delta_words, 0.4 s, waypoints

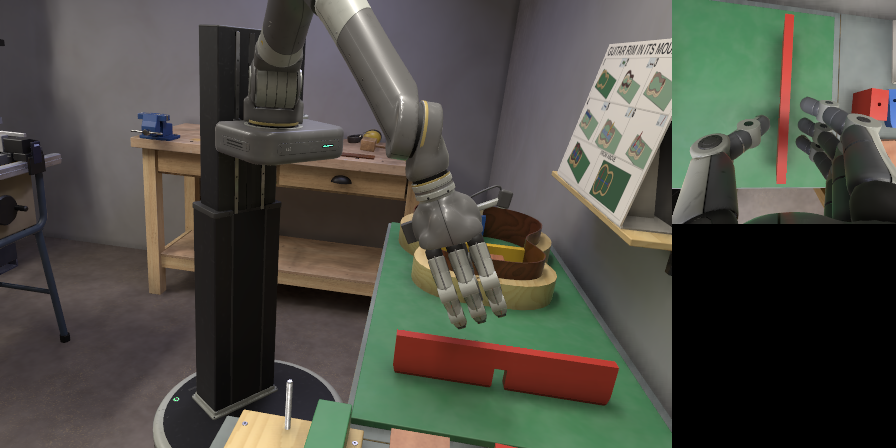R 239 344 706, 43 89 -13, -16 -7 -98, 38, tips 0 -31 176, 30 29 178, 0 30 179, -30 29 178. Base. Camera 1346, 2 32 95, 100 -7 0

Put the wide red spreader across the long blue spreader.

R left 2 down 3 near 6 tipaway 0 open 1t500499500i500500500m500501500r500501500 B500500500
